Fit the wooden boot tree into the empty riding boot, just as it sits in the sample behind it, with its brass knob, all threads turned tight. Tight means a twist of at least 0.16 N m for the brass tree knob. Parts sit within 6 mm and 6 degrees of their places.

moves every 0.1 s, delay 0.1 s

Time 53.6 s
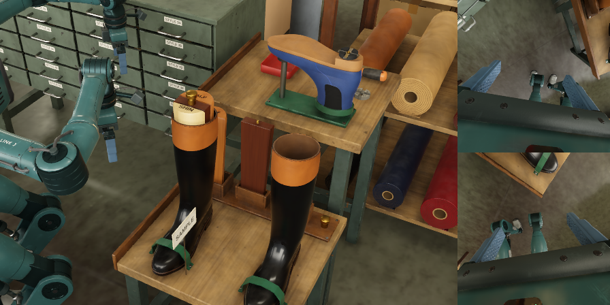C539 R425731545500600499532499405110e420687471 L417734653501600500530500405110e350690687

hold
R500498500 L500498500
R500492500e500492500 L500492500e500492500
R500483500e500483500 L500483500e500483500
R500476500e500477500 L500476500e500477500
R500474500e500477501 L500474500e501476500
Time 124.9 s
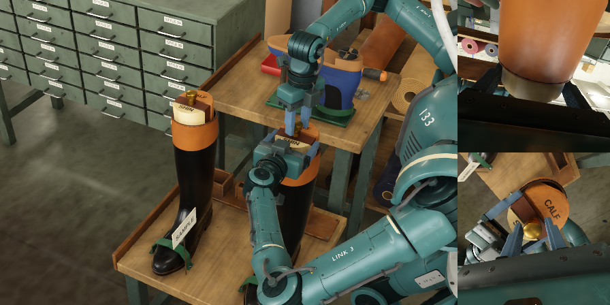C539 R542710534500600500569501572039e591647591 L542717537545509589411500545093e526710413

R500500500500450500500
R500501500500469500500
hold
R500500499500498500500
R500500500500500500461
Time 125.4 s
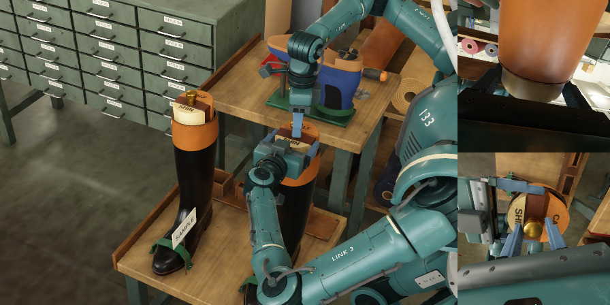C539 R542710534500600500510500600039e591649591 L542717537545509589411500545093e526710413

hold
hold
hold
R500500500500504500500
R500500500500522500500e501494499
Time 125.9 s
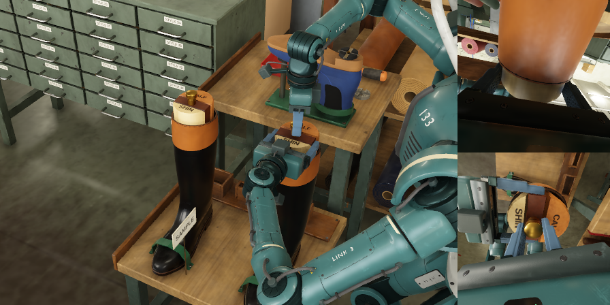C539 R542710534500600500510500600029e591649591 L542717537545509589411500545093e526711413

R500500500500542500500
R500500500500553500500
R500500500500554499500e500493498
R500500500499555499500
R500500500499556500500e501490497
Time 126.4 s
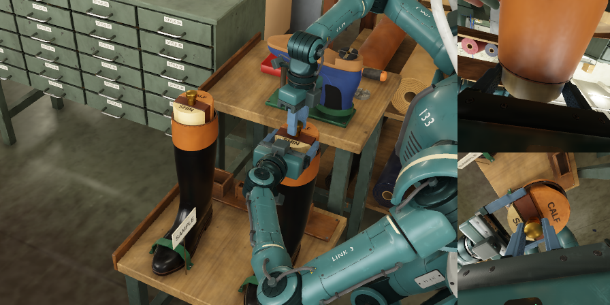C539 R542710534500600500572500570029e591646590 L542717537545509589411500545093e526710414

R500500500500555500500
R500500500500555500500
R500500500500555500500
R500500500500555500500e501490496
R500500500499555500500
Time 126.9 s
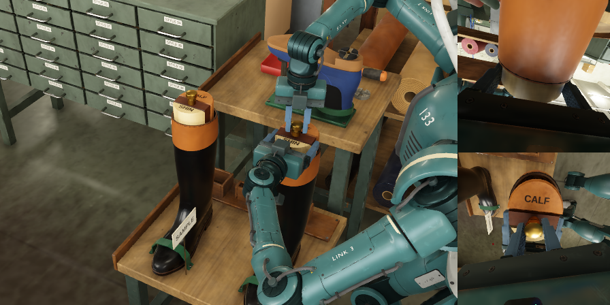C539 R542710534500600500597500477029e591642589 L542717537545509589411500545093e526710414

R500500499499555500500
R500500500499555499500e501489495
R501500499499555499500
R501500499499555499500
R501500499499556499500
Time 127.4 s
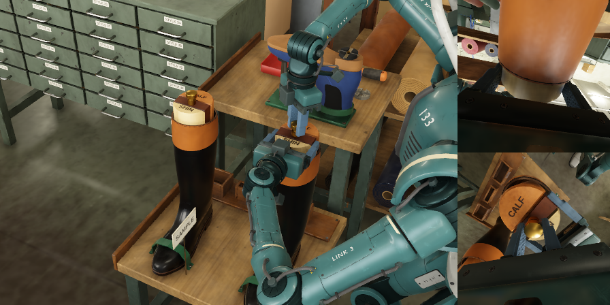C539 R542710535499600501534501406029e592637587 L542717537545509589411499545093e526710414

R500500499499555500500e501489495
R500500499499555500500 L499500500
R500500499498555500500
R500500499498555500500e503487493
R500500499498555500500
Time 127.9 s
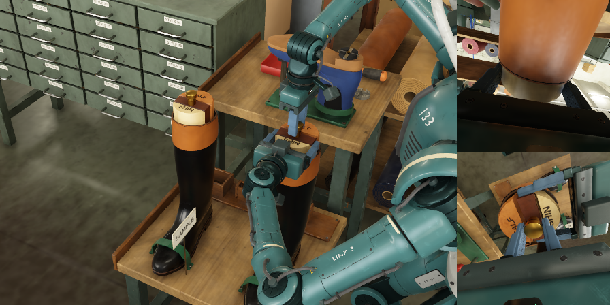C539 R542710535500600501439501421029e592631584 L542717537545509589411499546093e526710413

R500500499499555500500
R500500499499556501500
R500500499499554501500
R500500499499555500500e502484487
R500500499499551500500
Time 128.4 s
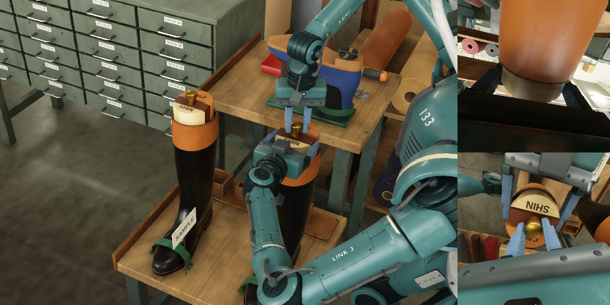C539 R542710534500600500400500509029e593624579 L542717537545509589411499546093e526711413

R500500499500532500500
R500500499500513500500
hold
hold
R500500499500499500510
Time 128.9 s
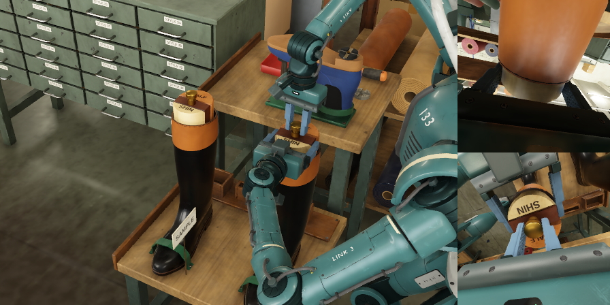C539 R542710535500600500417500556029e594620575 L542717537545509589411500546093e526710413

hold
hold
hold
R500500501500496500500
R500500501500478500500
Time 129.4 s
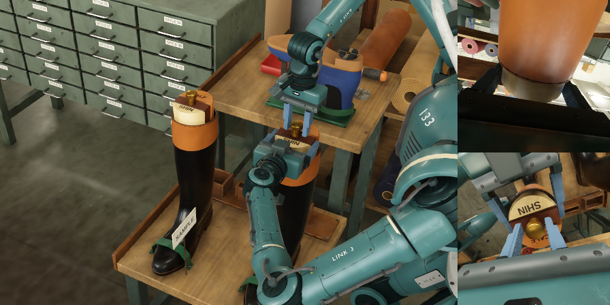C539 R542710534500600500417500555039e594620575 L541717537545509589411500545093e526710413

R500500500500458500500
R499500500500447500500
R500500500501445500500
R500500500501445500500
R500500500500445500500
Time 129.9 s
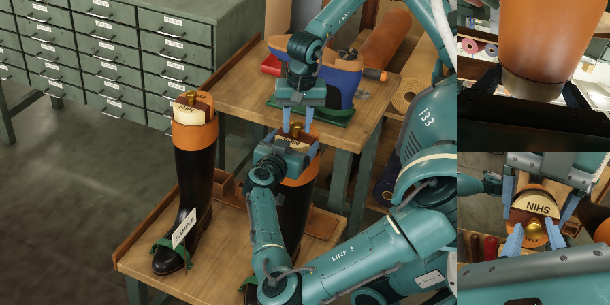C539 R542710534500600500401500488039e593626580 L541717537545509589411500545093e526710413

R500500501500446501500e499511508
R500500501500445501500
R500500500501445500500
R500501500501445500500
R500500500500445500500
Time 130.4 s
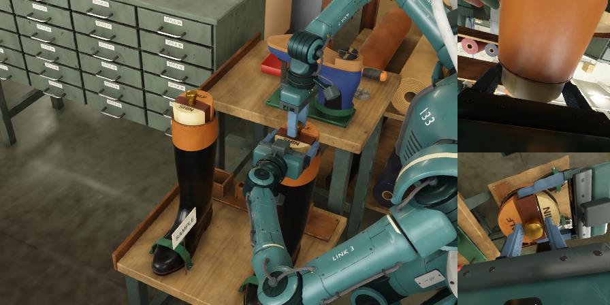C539 R542710534500600500456500410039e592632585 L542717537545509589411500545093e526710414

R500500500500445500500e500510505
R500500500500446501500
R500500500500444501500
R500500500500444500500
R500501500501445500500e498507502
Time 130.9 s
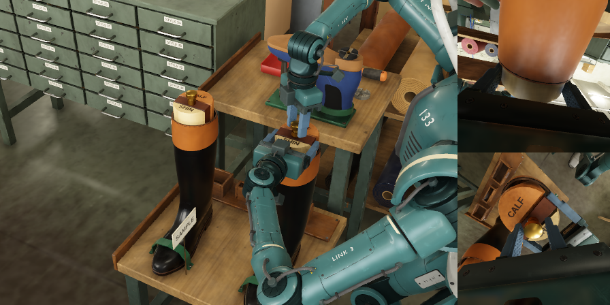C539 R542710534500600500552500415039e592639588 L541717537545509589411500545093e526710413

R500501500501445500500
R500500500500445500500
R500500500500445500500
R500500500500445500500e500507503
R500500500500445500500
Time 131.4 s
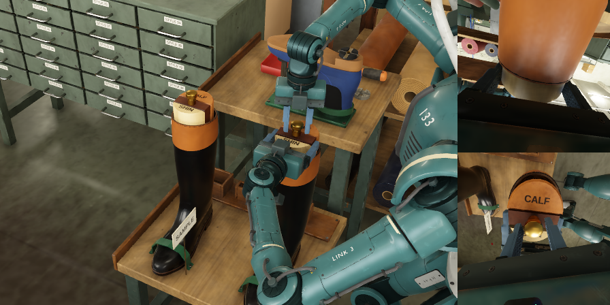C539 R542710534500600500600500498039e591644590 L541717537545509589411500545093e526710413

R500500500500445501500
R500500500500445501500e499505501
R500500500501444500500
R500500500501444500500
R500501500500449500500
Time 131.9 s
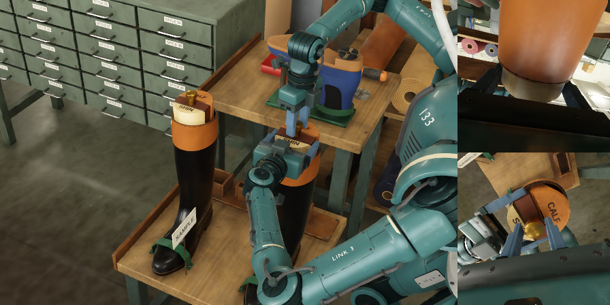C539 R542710534500600500556500583039e591647591 L542717537545509589411500545093e526710413

R500501500500467500500
R500500500
hold
R500500500500500500461
R500500500
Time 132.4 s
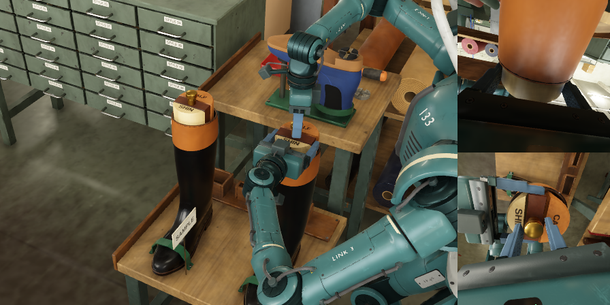C539 R542710534500600500510500600039e590649591 L542717537545509589411500545093e526710413

hold
hold
R500500500500504500500
R500500500500523500500
R500500500500543500500e501492498
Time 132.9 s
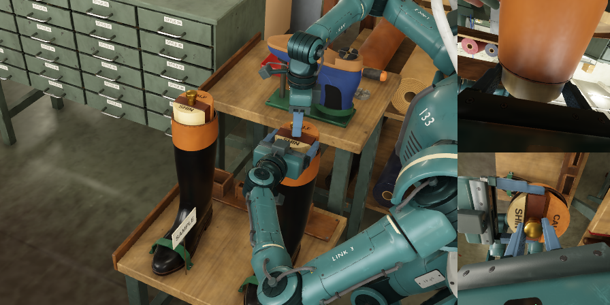C539 R542710534500600500512500599029e590649591 L542717537545509589411500545093e526710413

R500500500500552500500
R500500500500555500500
R500500500499555499500e501492498
R500500500499555499500
R500500500499555500500
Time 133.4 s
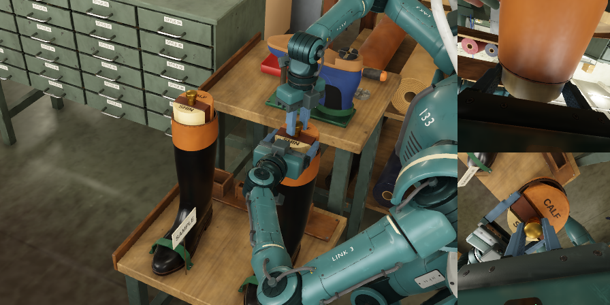C539 R542710534500600500585500553029e591646590 L541717537545509589411500545093e526710413

R500500500500555500500
R500500500500555499500e500490496
R500500499499555499500
R500500500499555500500
R500500500499555500500
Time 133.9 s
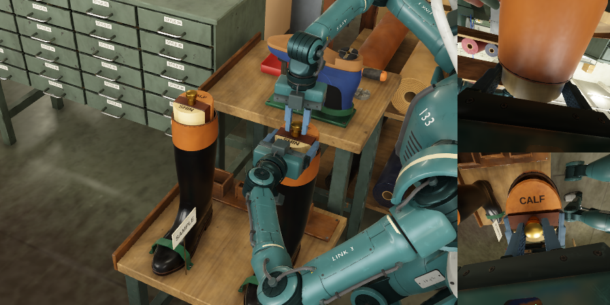C539 R542710534500600500590500457029e591641589 L542717537545509589411500545093e526710414

R501500500499554499500e501489495
R501500499499555499500
R501500499499555499500
R500500499499556499500
R500500499499554499500e501489495
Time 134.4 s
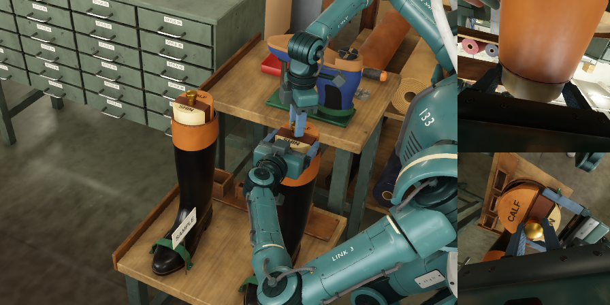C539 R542711535499600501513501401029e592636587 L542717537545509589411499546093e526710414

R500500499498555500500
R501500499498555500500
R501500499499555500500e502487493
R500500498499555500500
R500500498499555500500
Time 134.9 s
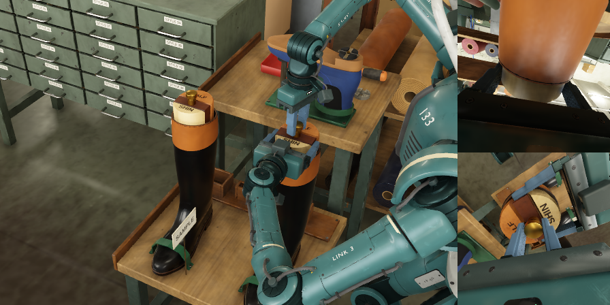C539 R542711535500600501424501435029e592630583 L542717537545509589411499546093e526710413

R500500499499555501500
R500500499499555501500e503485490
R500500499499554501500
R500500499499551501500
R500500499499534500500
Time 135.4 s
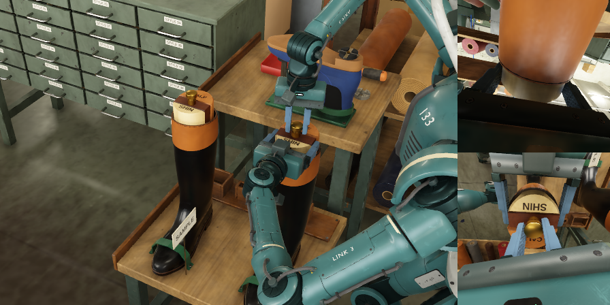C539 R542711535500600501404500529029e593623578 L542717537545509589411499546093e526710413

hold
hold
hold
R500500499500500500510
hold
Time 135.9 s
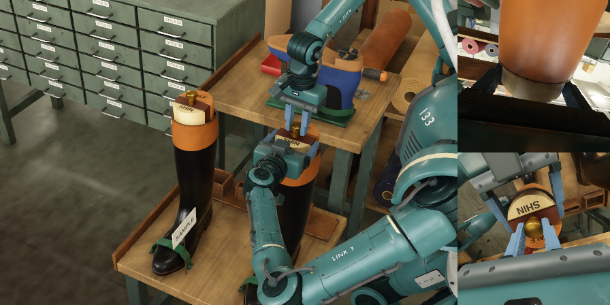C539 R542711535500600500417500556029e593621576 L542717537545509589411499546093e526710413

hold
hold
R499500500500487500500
R499500500500466500500
R500500501500451500500
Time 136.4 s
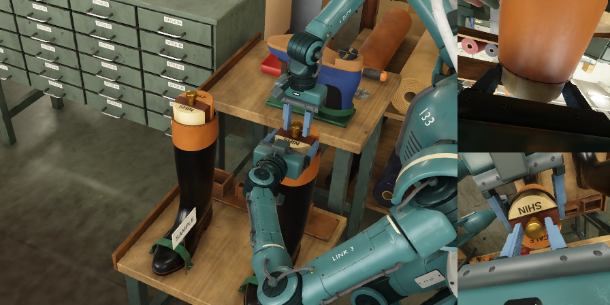C539 R542711534500600500411500545039e593621576 L541717537545509589411500545093e526710413

R500500501500446501500
R500500500500445501500
R500500500501445500500e499511508
R500500500501445500500
R500500500501445500500
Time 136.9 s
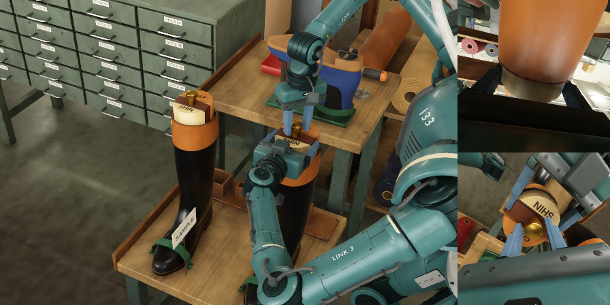C539 R542711534500600500413500451039e593629582 L541717537545509589411500545093e526710413

R500501500500444500500
R500500500500444500500e499511506
R500500501500446501500
R500500500500445501500
R500501500501444500500
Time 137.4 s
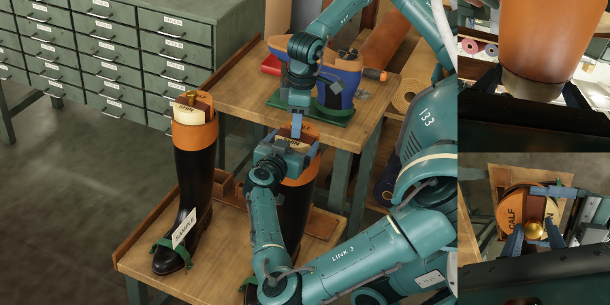C539 R542711534500600500495500400039e592635586 L542717537545509589411500545093e526710413

R500500500501445500500e498508503
R500500500500445500500
R500500500500445500500
R500501500500445500500
R500500500500445501500e500507503
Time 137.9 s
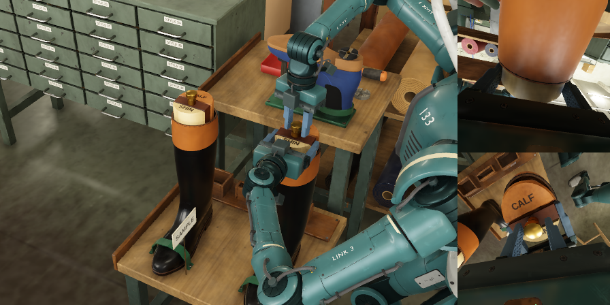C539 R542711534500600500582500442039e591641589 L542717537545509589411500545093e526710413

R500500500500445501500
R500500500501445500500
R500501501501445500500
R500500500500445500500e500506502
R501500500500446500500
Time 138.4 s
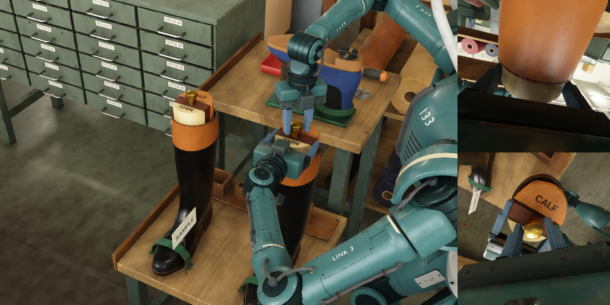C539 R542711534500600500593500538039e591645590 L541717537545509589411500545093e526710414

R500500500500444500500
R500500500500445500500
R500500500501445500500e499505501
R500500500501457501500
R500500500500478500500
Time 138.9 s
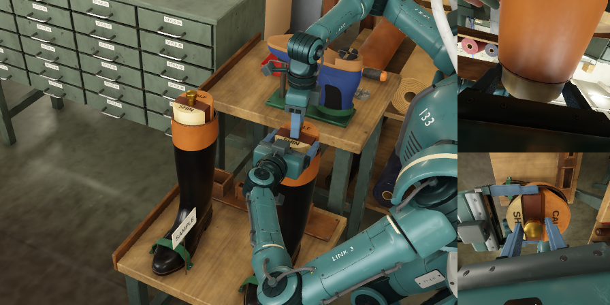C539 R542711534500600500519500598039e591649591 L542717537545509589411500545093e526710413

R500500500500494500500
hold
R500501500500500500461
hold
hold
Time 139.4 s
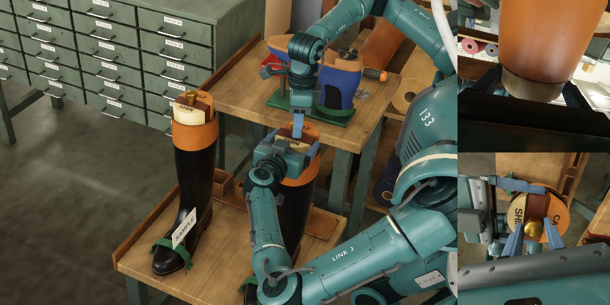C539 R542711534500600500508500600031e591649591 L542717537545509589411500545093e526710413

hold
hold
hold
R500500500500512500500
R500500500500534500500
R500500500500549500500e500493498
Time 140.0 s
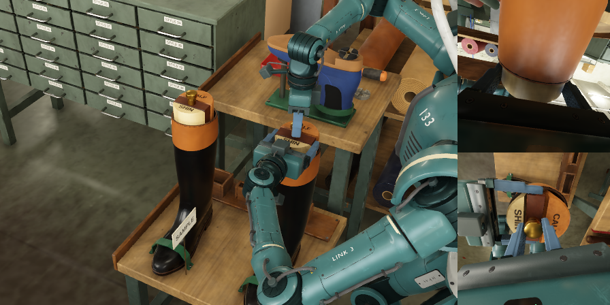C539 R542711534500600500521500598029e591649591 L541717537545509589411500545093e526710413

R500500500499555500500
R500500500499555499500e500492497
R499500500499555499500
R499500499500555500500
R500500500500555500500e501490497
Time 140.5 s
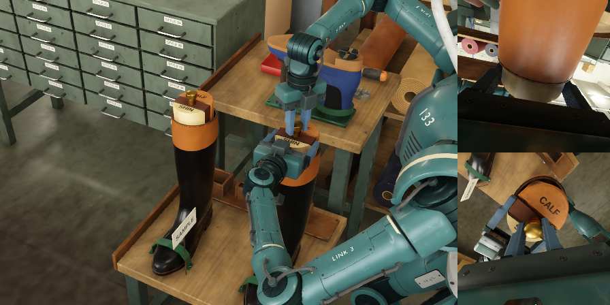C539 R542711534500600500593500537029e591646590 L541717537545509589411500545093e526710414

R500500500500555500500
R500500500500555500500
R500500500499556500500
R500500500499556500500e502490497
R500500500499555500500
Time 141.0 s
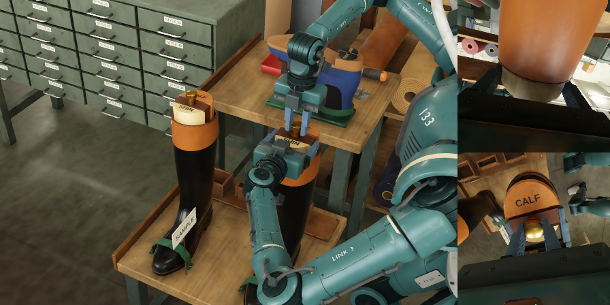C539 R542711534499600500581500441029e591642589 L542717537545509589411500545093e526710414

R501500499500555499500
R501500499499555499500e501489495
R501500499499555499500
R501500499499555500500
R500500499499555500500
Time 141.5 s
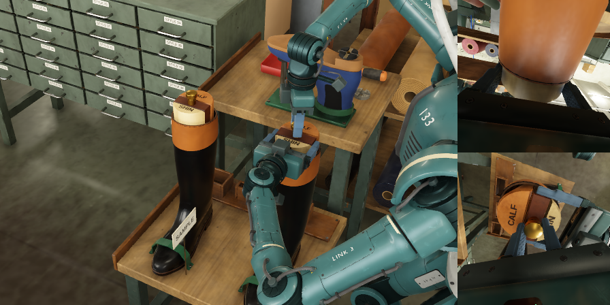C539 R542711535500600501494501400029e592636586 L542717537545509589411499546093e526710414

R500500499498555500500e501488493
R500500499498555500500
R500500498498555500500
R500500498499555500500
R500500498499554500500
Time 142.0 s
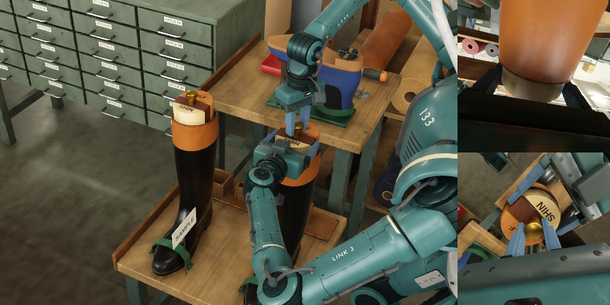C539 R542711535500600501413501451029e592630583 L542717537545509589411499546093e526710413

R500500499499555501500
R500500499499555501500e503484489
R500500499499555501500
R500499499499543500500
R500499499500522500500
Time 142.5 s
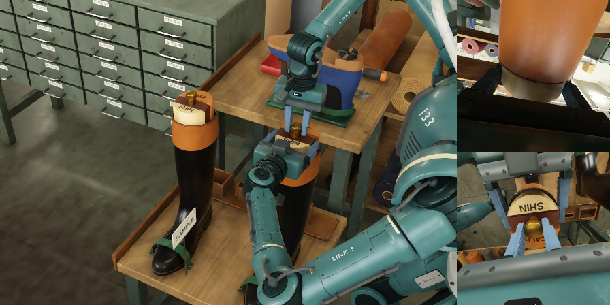C539 R542711535500600500411500545029e593623578 L542717537545509589411499546093e526710413

hold
hold
R500499499500499500510
hold
hold
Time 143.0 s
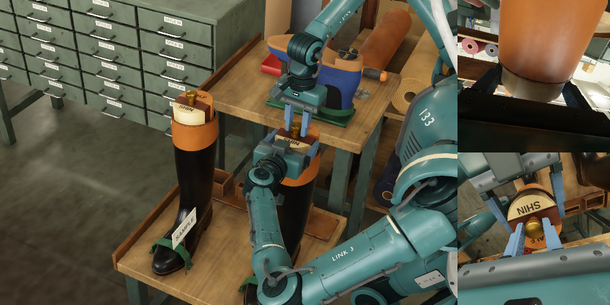C539 R542711534500600500416500555036e593622577 L541717537545509589411500545093e526710413

R499500500500500500500
R499500500500496500500
R500501500500478500500
R500501501500458500500
R500500501500447500500
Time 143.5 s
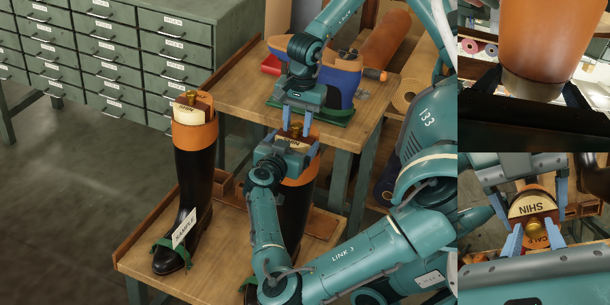C539 R542711534500600500407500536039e593623577 L542717537545509589411500545093e526710413

R500500500500445501500
R500500500500445501500
R500500500501445500500e499511508
R500500500501446500500
R500500500501445500500
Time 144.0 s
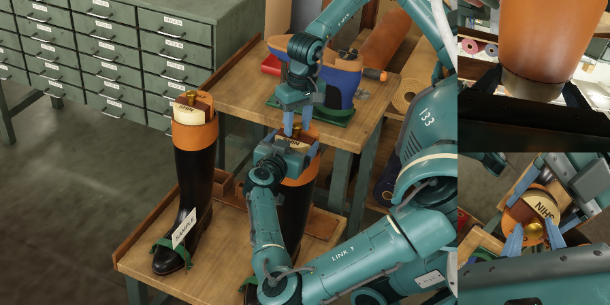C539 R542711534500600500419500441039e592630583 L542717537545509589411500545093e526710413

R500501500500445500500
R500500501500445501500e500510506
R500500500500445501500
R500500500501444500500
R500501500501445500500
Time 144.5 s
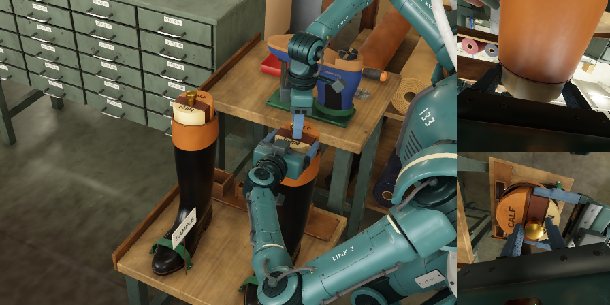C539 R542711534500600500506500400039e592636587 L542717537545509589411499545093e526710413

R500500500500444500500e500508504
R500500500500445500500
R500500500500446500500
R500501500500446500500
R500500500500445500500e500507503
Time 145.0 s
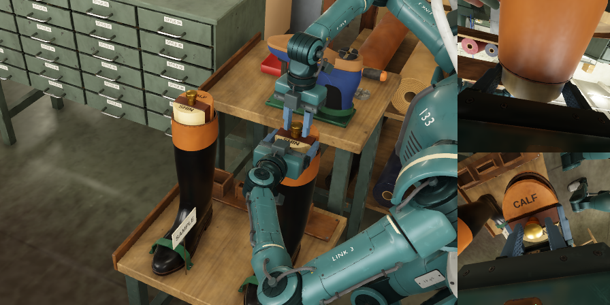C539 R542711534500600500587500451039e591642589 L542717537545509589411500545093e526710413

R500500500500445501500
R500500501501445501500
R500501500501445500500
R500500500500445500500e498505500
R500500500500445500500
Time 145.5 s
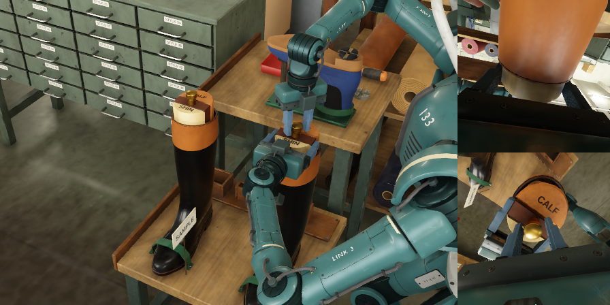C539 R542711534500600500588500547039e591646590 L542717537545509589411500545093e526710413

R500500500500444500500
R500501500501444500500
R500500500501449501500
R500500500500467500500e500502501
R500500500500488500500
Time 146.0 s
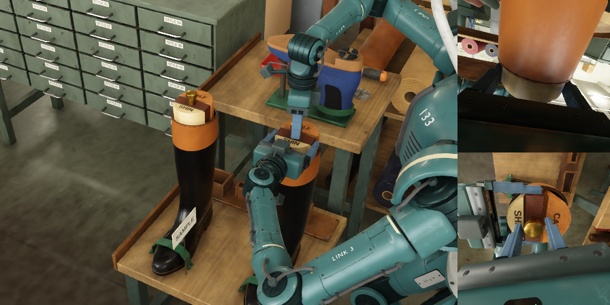C539 R542711534499600500512500599039e590650591 L542717537545509589411500545093e526710413

R500500500500498500500
R500500500500500500461
hold
hold
hold
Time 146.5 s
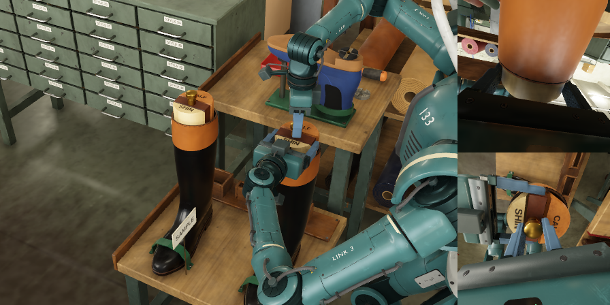C539 R542711534500600500508500600029e590650591 L541717537545509589411500545093e526710414

R500500500500504500500
R500500500500522500500
R500500500500542500500
R500500500500553500500e501492498
R500500500500555499500
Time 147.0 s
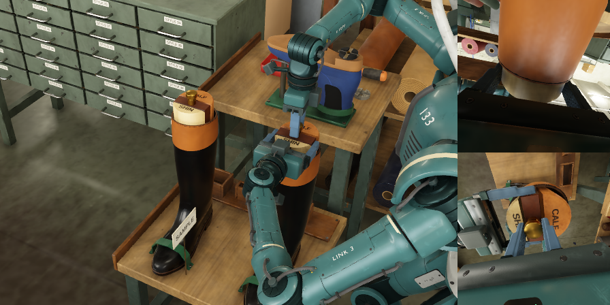C539 R542711534500600500547500589029e591649591 L541717537545509589411500545093e526710414

R500500500499555499500
R500500500499555500500e501492498
R500500500500555500500
R500500500500555500500
R500500500500556500500
